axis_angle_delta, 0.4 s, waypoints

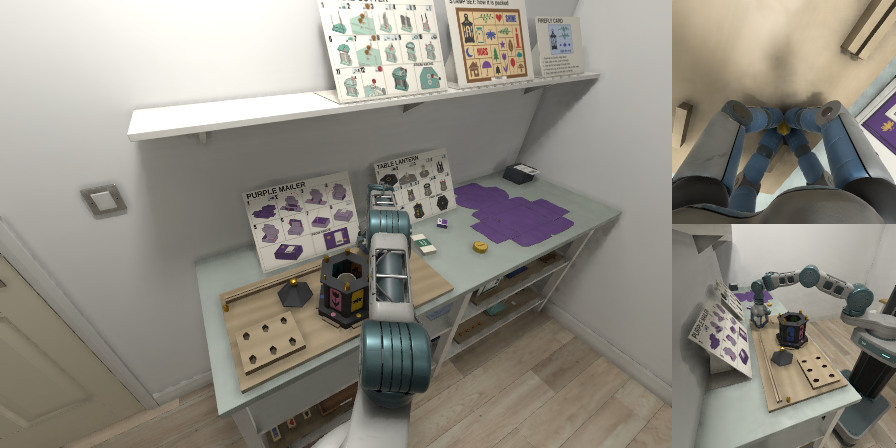R 554 -520 37, 7 -5 -100, 87 -48 9, 10, tips 0 -15 157, 15 0 157, 0 14 158, -15 0 157. Base. Camera 8 107 753, 63 -52 -58, -64 -77 0

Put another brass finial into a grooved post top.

position: -0.1 0.1 1.2; gripper: 0.0; thumb: 0.0 0.7 -0.4; index: -1.1 0.0 -0.6; middle: 0.0 -1.3 -0.7; ring: 1.1 0.0 -0.6
base: 0.0 0.0 0.0
